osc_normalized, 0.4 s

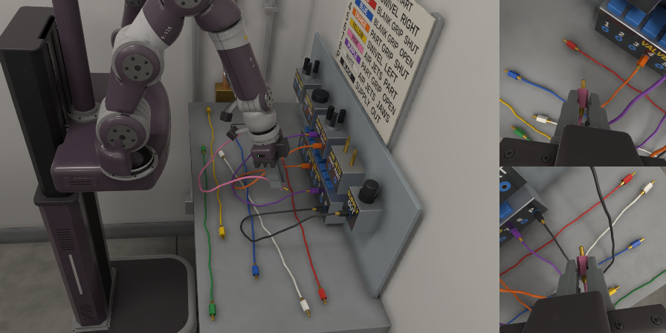R 408 -223 195, 32 -16 -93, -44 -90 0, 15. L 413 57 163, 38 24 -89, 42 -90 -6, 15. Base. Camera 175 -955 888, 16 74 -65, 99 -13 9

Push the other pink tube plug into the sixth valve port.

[0.258, -0.020, 0.106, -0.047, -0.144, 0.391, 1.00, -0.022, -0.576, -0.007, 0.087, -0.139, -0.418, 0.99, 0.000, 0.000, 0.000]
